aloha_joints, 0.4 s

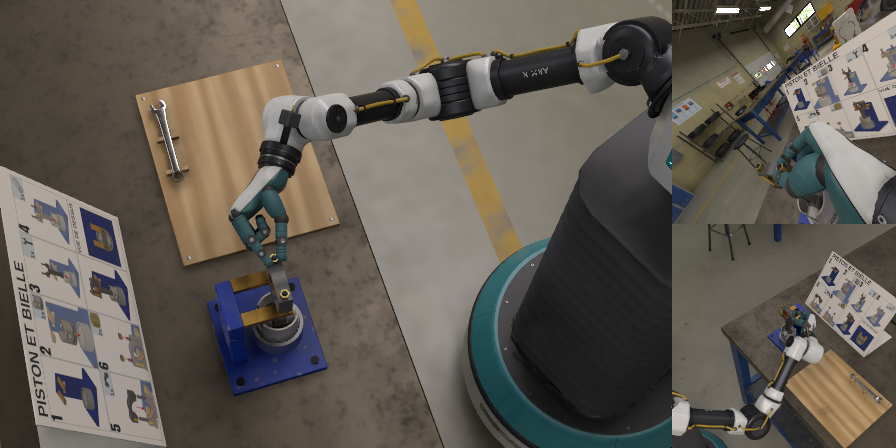R joints 40 39 87 82 -56 45, 655 -315 223, 29 92 -25, 95 -30 -1, 0, tips 15 35 124, 16 56 127, 6 45 63, -10 42 56, -22 42 51. Torso joints 271. Base. Camera 1065 254 1751, -30 -32 -90, -77 64 3
[0.704, 0.682, 1.521, 1.437, -0.986, 0.780, 0.00, 0.015, 0.035, 0.124, 0.016, 0.056, 0.127, 0.006, 0.045, 0.063, -0.010, 0.042, 0.056, -0.022, 0.042, 0.051, 0.271, 0.000, 0.000, 0.000]

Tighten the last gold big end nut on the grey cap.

[0.671, 0.677, 1.574, 1.343, -0.940, 0.891, 0.00, 0.020, 0.068, 0.108, 0.023, 0.020, 0.107, 0.006, 0.045, 0.063, -0.011, 0.042, 0.056, -0.022, 0.042, 0.051, 0.271, 0.000, 0.000, 0.000]
